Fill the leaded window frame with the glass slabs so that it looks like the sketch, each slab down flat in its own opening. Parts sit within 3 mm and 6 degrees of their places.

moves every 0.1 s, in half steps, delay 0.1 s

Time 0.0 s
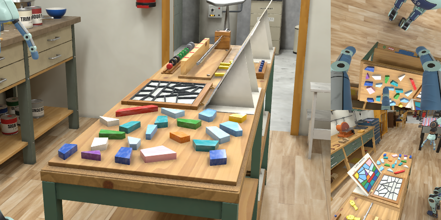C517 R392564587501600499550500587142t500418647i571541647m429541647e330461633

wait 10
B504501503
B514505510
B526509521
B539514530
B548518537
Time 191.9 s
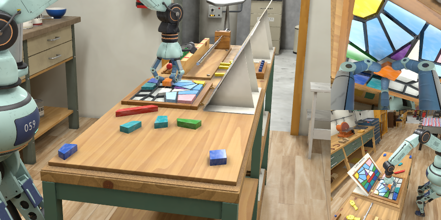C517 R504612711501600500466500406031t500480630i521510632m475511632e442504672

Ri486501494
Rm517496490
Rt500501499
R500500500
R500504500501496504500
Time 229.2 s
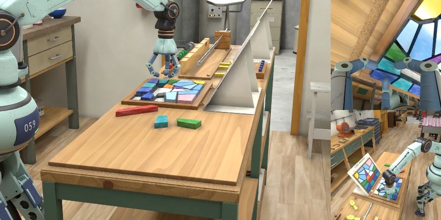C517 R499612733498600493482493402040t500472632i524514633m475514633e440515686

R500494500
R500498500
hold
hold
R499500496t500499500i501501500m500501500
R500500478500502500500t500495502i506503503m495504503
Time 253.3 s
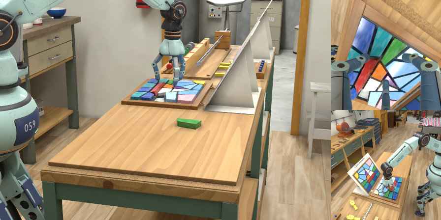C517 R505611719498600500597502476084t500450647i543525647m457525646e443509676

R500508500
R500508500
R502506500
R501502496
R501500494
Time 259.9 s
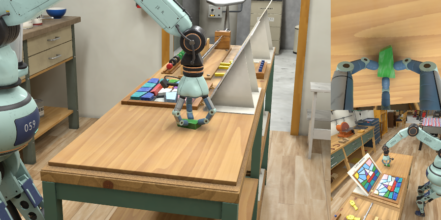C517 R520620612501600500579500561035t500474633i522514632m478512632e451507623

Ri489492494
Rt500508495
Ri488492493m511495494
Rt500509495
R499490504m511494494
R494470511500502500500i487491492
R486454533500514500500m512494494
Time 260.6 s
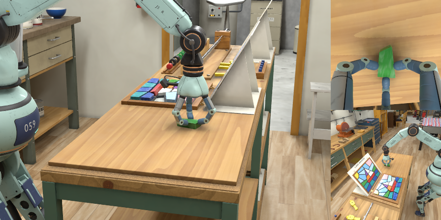C517 R520618613501600500579500561035t500474633i523514632m478513632e450504623

R474450562500534500500t500510495
R464456585500550500500t500511494i485490491m513493493
R458468598500560500500i485490490m513493492
R458478598500564502500
R460484596502564502500
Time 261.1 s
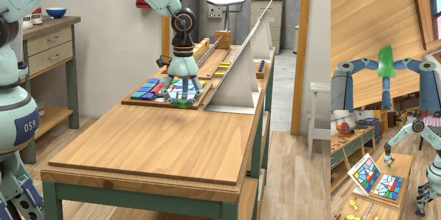C517 R511607633502600499597499525035t500474633i523513633m479513632e441492634

R459490594502562502500
R459492594500562500500
R462496595500562500500
R460506598502560502500
R463516591502554500500
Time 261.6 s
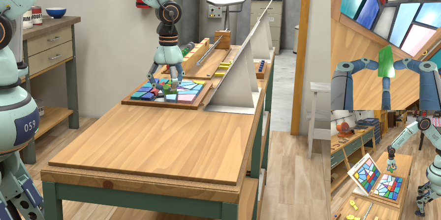C517 R500606659501600499594498467035t500474633i523513633m479513631e436487646

R470524573502544500500m512492493
R479526547502528502500
R490524522502514500500
R496518509500506500500
R498508502
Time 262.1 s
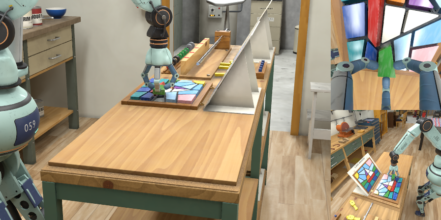C517 R494612673501600500581499441035t500474633i523513633m479513632e437489652

R500502500
hold
hold
hold
R500502500502502500500
R502506498504504499500
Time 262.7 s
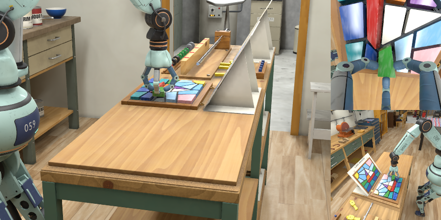C517 R494613673501600500580499440035t500474633i523513633m479513632e437489652

R502510498504506499500
R500512498
R500512500t500512493m511493494
R500510500
R500508500
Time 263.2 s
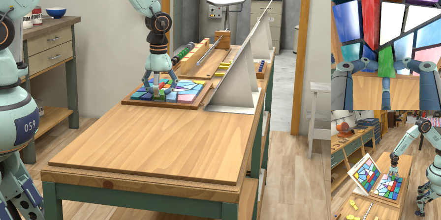C517 R494616673501600502578500438035t500474633i523513633m479513632e438491652

R498506500
hold
R500500500
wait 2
Rt500507496i490493494m507495496
Rt500501499i498499499m501499499
R500498500t500498500i501501500m499501500
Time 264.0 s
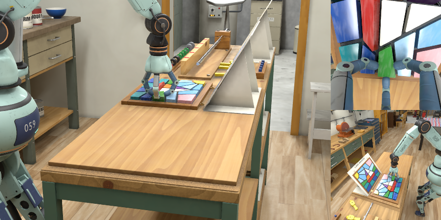C517 R494617673501600502579500438035t500474633i523513633m479512632e439491652

R500496500t500496500i504502500m497502500
R500490500t500496500
R500484500i502501500m496502500
R500480500m497501501
R500480500
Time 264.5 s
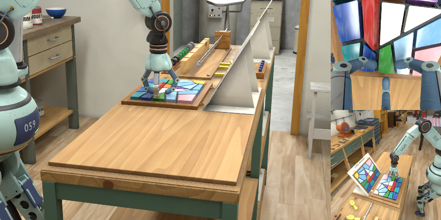C517 R494614673502600502578500438043t500470633i526515633m476514632e437489651

R500484500
R500490500
R500496500
hold
hold
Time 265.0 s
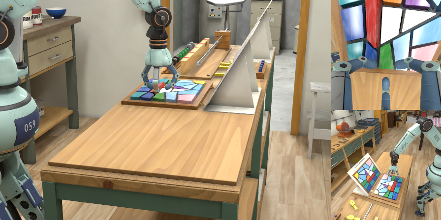C517 R494611673502600502579500438044t500469633i526515633m474515633e436488651

R503500504t500497502i506504506m494504506
R508498509t500491510i515509514m484509514
R511496514t500483513i515509512m485509512
R514496518i511506507m489506507
R516496521
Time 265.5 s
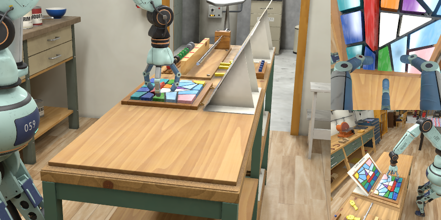C517 R496610676501600502578500438078t500454645i541524646m459524646e437489652

R519494525t500497501i502501501m498501501
R522494526
R519496525t500498500
R519496523
R516494521
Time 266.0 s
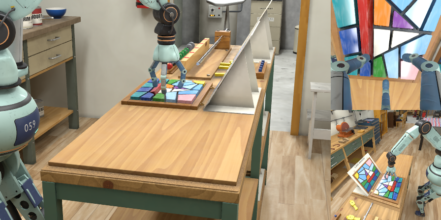C517 R502609682501600502578500438083t500451646i543525647m457525647e439493655

R514496518
R511498514
R511498512
R508498509
R505498505
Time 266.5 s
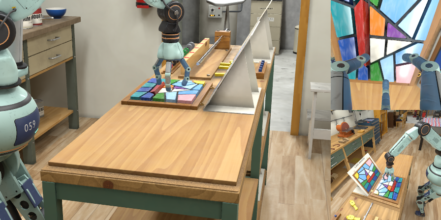C517 R505608686501600502578500438083t500450647i543525647m457525647e440495657

R503500504
R500510502
R500516500
R500512500
hold
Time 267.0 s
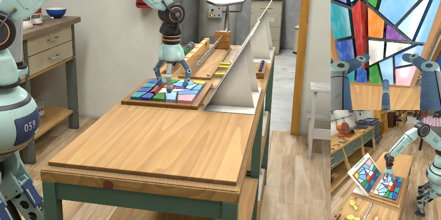C517 R505610687501600502578500438083t500450647i543525647m457525647e441496658

hold
R500502500
R502506500
R500508500
R500508500
hold
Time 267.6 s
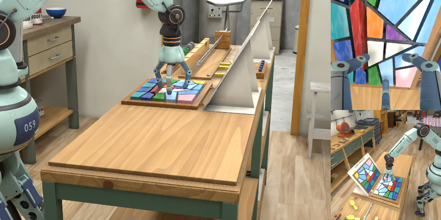C517 R505612687501600502578500438083t500450647i543525647m457525647e442497658

R496502501
R492500502
R492500502
R492500502
R492500502
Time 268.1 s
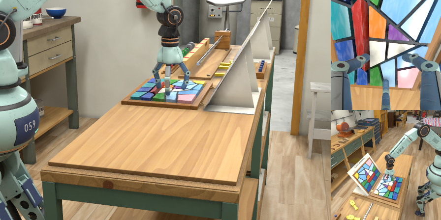C517 R504612687501600502578500438083t500451647i543525647m457525647e441496658

R492500502
hold
hold
hold
R500498500t500498500
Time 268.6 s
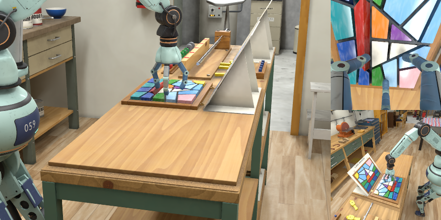C517 R503612687501600502578500438083t500451646i543525647m457525647e441495658

R502496500
R502488500t500498500
R502482500
R500484500
R500488500t500501500
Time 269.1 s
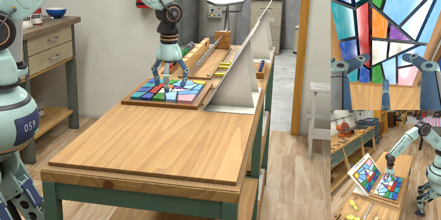C517 R503609687502600502578500438084t500450646i543525647m457525647e440494658

hold
hold
hold
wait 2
R496476499t500490500i508505500m492505500
R489450494
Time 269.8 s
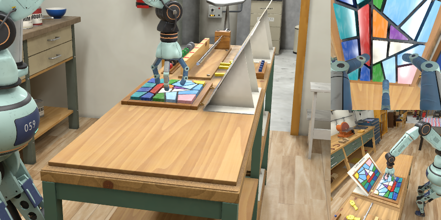C517 R503606687501600502578500438087t500449647i544526647m455526647e438493657

R466432484i507504500
R444426472498500502500
R435438470
R437458472496500503500
R455474478
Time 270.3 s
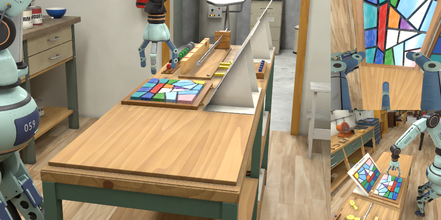C517 R489590680501600501578499438102t500441647i551530647m449529647e424478651

R473486487
R489494494
R496498499
R498500500500500500500
hold
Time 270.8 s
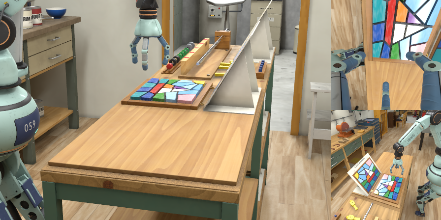C517 R485588679501600500578500438102t500441647i551530647m449530647e421476649

hold
hold
hold
hold
hold
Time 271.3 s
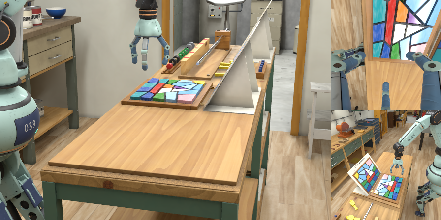C517 R485588679501600500578500438102t500441647i551530647m449530647e421476649

hold
hold
hold
hold
hold
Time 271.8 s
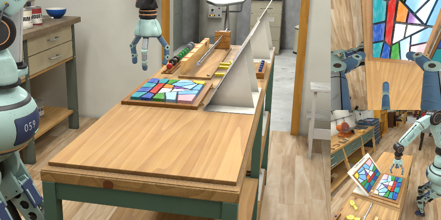C517 R485588679501600500578500438102t500441647i551530647m449530647e421476649

done
